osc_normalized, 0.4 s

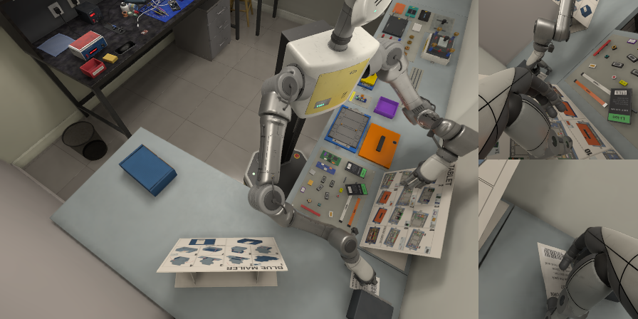R 745 -148 12, 19 7 -98, 93 30 20, 29, tips 14 19 122, 17 81 123, 6 47 81, -11 43 71. L 519 180 204, -2 1 -100, -37 93 1, 38, tips 14 -24 134, 26 -77 136, 7 -77 135, -11 -43 72. Base. Camera 594 -622 1092, -44 20 -87, 41 91 0

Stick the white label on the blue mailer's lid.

[-0.002, 0.001, 0.003, 0.000, 0.000, 0.000, 0.74, 0.000, 0.000, 0.000, 0.000, 0.000, 0.000, 0.000, 0.000, 0.000, 0.000, 0.000, 0.000, 0.000, 0.000, 0.000, 0.000, 0.000, 0.000, 0.26, 0.000, 0.000, 0.000, 0.000, 0.000, 0.000, 0.000, 0.000, 0.000, 0.000, 0.000, 0.000, 0.000, 0.000, 0.000]
